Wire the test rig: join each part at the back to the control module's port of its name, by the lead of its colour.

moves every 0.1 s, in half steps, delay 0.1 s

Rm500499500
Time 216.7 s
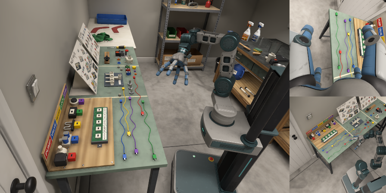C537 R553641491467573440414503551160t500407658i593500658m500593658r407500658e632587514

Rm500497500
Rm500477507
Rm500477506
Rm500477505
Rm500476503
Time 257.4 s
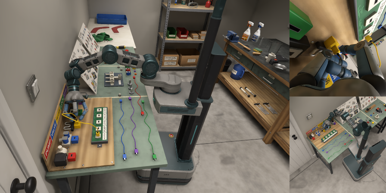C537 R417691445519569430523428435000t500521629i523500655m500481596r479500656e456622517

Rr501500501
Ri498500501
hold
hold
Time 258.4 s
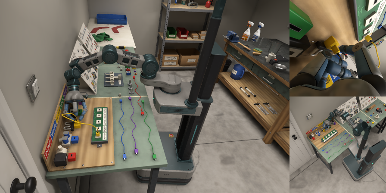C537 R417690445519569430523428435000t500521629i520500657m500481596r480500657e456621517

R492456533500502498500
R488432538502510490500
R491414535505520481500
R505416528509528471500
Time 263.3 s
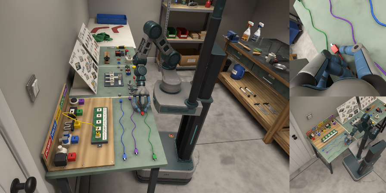C537 R512704487510577437487564576000t500521629i516500657m500481596r484500657e520589547

Ri492500498r509500498
hold
Ri495500498r505500498
Ri492500496r508500496
Ri488500494r511500494
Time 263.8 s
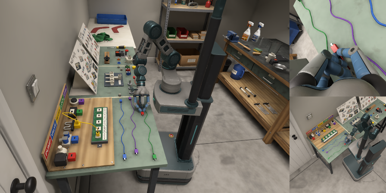C537 R512704487510577437487564576000t500521629i509500657m500481596r491500657e520589547

Ri485500492r514500492
Ri483500489r517500490
Ri481500488r519500488
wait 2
R500492500
R500482500
R500472500
R500468500
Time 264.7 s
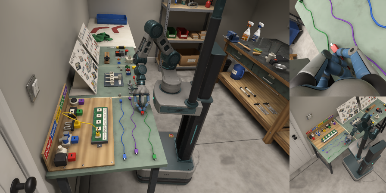C537 R512701487510577437487564576000t500521629i509500657m500481596r491500657e521588548

R500478500
hold
hold
hold
Ri489500493r512500492
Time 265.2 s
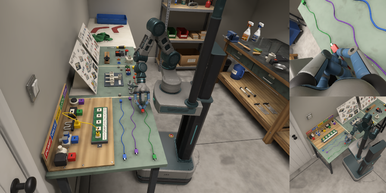C537 R512698487510577437488564576000t500521629i509500657m500481596r491500657e525585550

Ri489500492
hold
hold
hold
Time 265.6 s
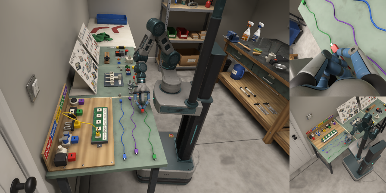C537 R512698487510577437487564576000t500521629i509500656m500481596r491500656e525585550

hold
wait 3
R501492496500498502500
R501482488499494506500
R505470470497484514500
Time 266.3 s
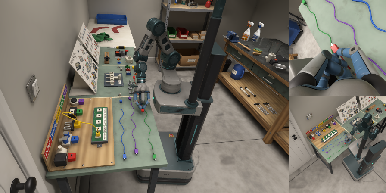C537 R512697486510577437486564576000t500521629i510500656m500481596r491500656e525584550

R508460452495472521500
R512450429492460531500
R514444413490452539500
R516442405487448544500
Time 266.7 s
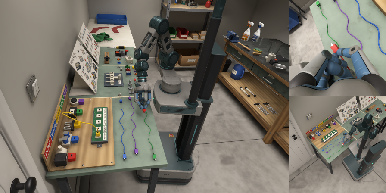C537 R514688475511576436458562566000t500521629i509500656m500481596r491500656e530581548

R516442403486446546500
R517442401486446548500e491486479
R515442401488448548500e479484476
R515444401488448548500
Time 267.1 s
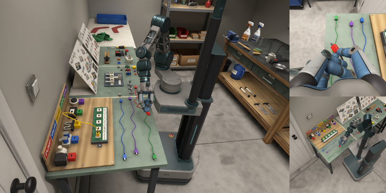C537 R517675454511574433419545536000t500521629i509500656m500481596r491500656e531578543

R514442403486448548500
R514444404486448548500
R504448410488450548500
R483462430487450550500
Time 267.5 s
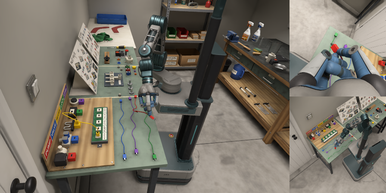C537 R520662431512571431401510493000t500521629i509500656m500481596r491500656e526577534

R458478454485450550500
R421498484485450550500
R393516506487450550500
R375526520487450552500
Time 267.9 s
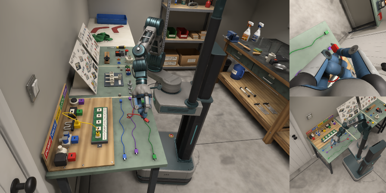C537 R508660425512569429410477463000t500521629i509500656m500481596r491500656e521578530

R369530527485452552500
R367532528487452552500
R367532528486452554500e422548497
R369534529486452554500e419558500
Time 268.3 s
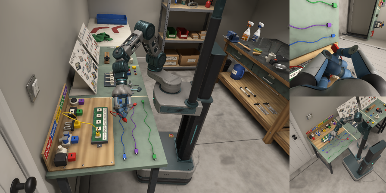C537 R477667431512566426449440438000t500521629i509500656m500481596r491500656e503587527

R375538530486454554500
R391544524487456550500
R411552519488460547500
R437552513491470537500
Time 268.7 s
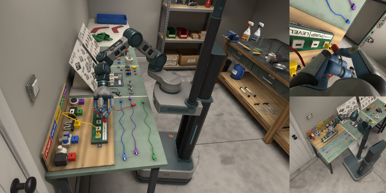C537 R454677436513564424495424435000t500521629i509500656m500481596r491500656e486600527

R463546509493480527500
R485530502
R496516501499498506500
R498506500
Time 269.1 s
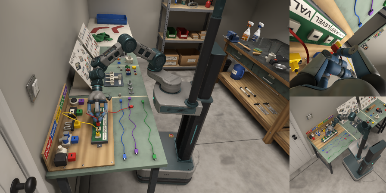C537 R449684437512563423510422438000t500521629i509500656m500481596r491500656e481606526

hold
hold
hold
hold
R502504500502500500500
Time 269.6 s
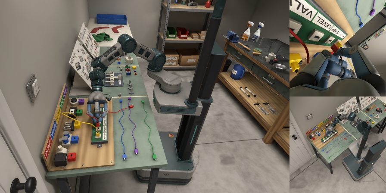C537 R449684437512563423510422438000t500521629i509500656m500481596r491500656e481606526

R502508500
R502512500
R500514500500500502500
R500516498
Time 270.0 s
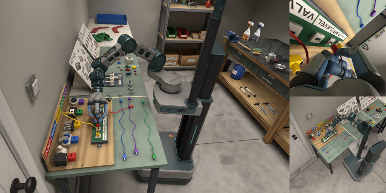C537 R449686437511563423511423438000t500521629i509500656m500481596r491500656e481606526

R500516498
R500518498
R501524496
R501526494
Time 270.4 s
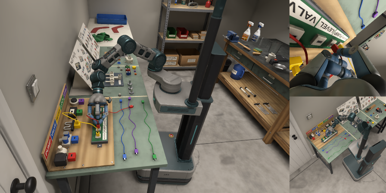C537 R449688437511563423511422438000t500521629i509500656m500481596r491500656e481607525

R501528496
R501530496
R501524494
hold
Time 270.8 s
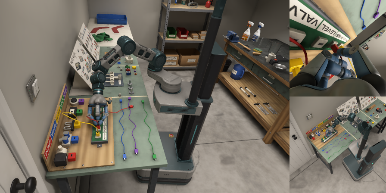C537 R449689437511562422511422439000t500521629i510500655m500481596r491500656e480609525

R501522494
R500514498
R500506500
R500504500
hold
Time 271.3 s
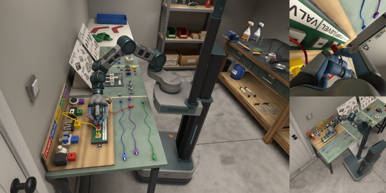C537 R449689437511563423511422438000t500521629i510500655m500481596r491500656e480608525

hold
Ri509500500r491500500
hold
Ri509500500r491500500
Ri509500499r491500499
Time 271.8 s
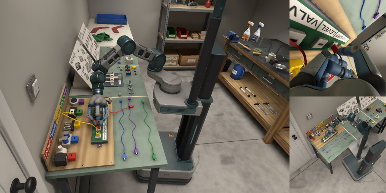C537 R449690437511563423511422438000t500521629i515500655m500481596r486500655e480608525

Ri506500500r492500500
Ri503500502r496500502
R500500502i500500503r499500503
Rr501500502
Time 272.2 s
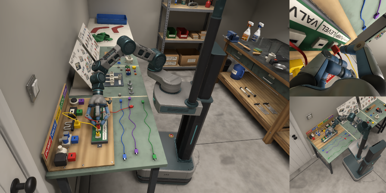C537 R449690437511563423511423438000t500521629i522500656m500481596r478500656e480608525

hold
hold
R499496504
R499490512
R496476526
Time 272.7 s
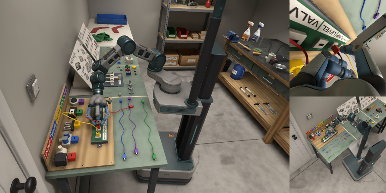C537 R449689437511563423511423438000t500521629i521500657m500481596r479500657e481608525

R495460536502502500500
R494436540506506508500
R499416537515510516500
R501396527525526525500e612408528
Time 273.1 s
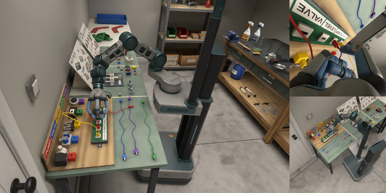C537 R448679445506566425512425435000t500521629i520500657m500481596r479500657e489597532

R504388517533544525500e635408520
R516398518539560510500
R524424527540570487500
R538464545541570467500
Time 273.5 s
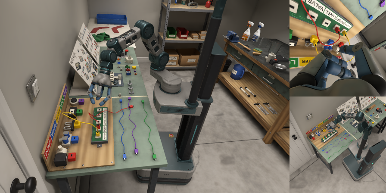C537 R449660450480579442500441420000t500521629i520500657m500481596r479500657e508584535

R551502560542566455500
R558538571544558447500
R559562575548552442500
R556580574551546439500
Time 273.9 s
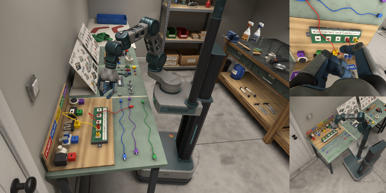C537 R458659463486596477449473418000t500521629i520500657m500481596r479500657e512580532

R552590571553542437500
R549596568557534438500
R544596563556528440500
R539586551550520451500
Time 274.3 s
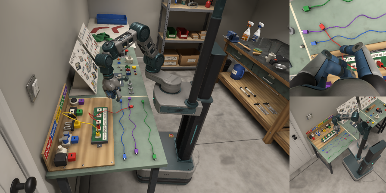C537 R472679481532593516427535442000t500521629i520500657m500481596r479500657e491591516

R529572538538514462500
R521548524524506477500
R509528513511502490500
R503512505505500497500
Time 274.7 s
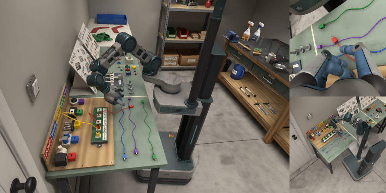C537 R478691488554578532434563459000t500521629i520500657m500481596r479500657e480598508

hold
hold
hold
hold
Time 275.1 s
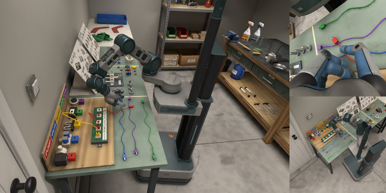C537 R478692488555576534435565461000t500521629i520500657m500481596r479500657e479600507

R507506504
R516512508498500501500
R527522515
R532528519497498503500
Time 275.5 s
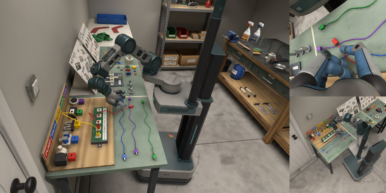C537 R481695490555577533434564460000t500521629i520500657m500481596r479500657e481600509

R532534519e523510516
R531532516e519514515
R520528511e510512509
R511520507e504506501
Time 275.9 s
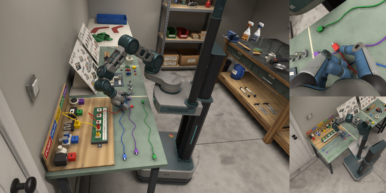C537 R487701493553578533434563459000t500521629i520500657m500481596r479500657e485602511

R505514503
R503508503
hold
hold
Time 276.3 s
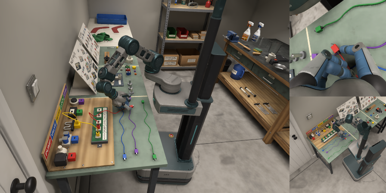C537 R488704494554578533434563459000t500521629i520500657m500481596r479500657e485603511

hold
Ri490500499r509500500
hold
Ri489500499r510500499
Ri491500498r510500498
